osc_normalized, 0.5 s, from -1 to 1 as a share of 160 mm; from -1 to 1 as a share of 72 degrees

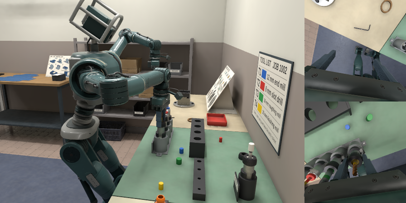R 349 -255 134, -1 0 -100, -38 -93 0, 41. L 341 239 231, 0 0 -100, 0 -100 0, 110. Base. Camera 286 -1251 512, 2 96 -27, 100 -3 0

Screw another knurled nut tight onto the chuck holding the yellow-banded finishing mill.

[-0.001, 0.000, -0.001, 0.001, -0.003, -0.811, 0.42, 0.000, 0.000, 0.000, 0.000, 0.000, 0.000, -1.00, 0.000, 0.000, 0.000]
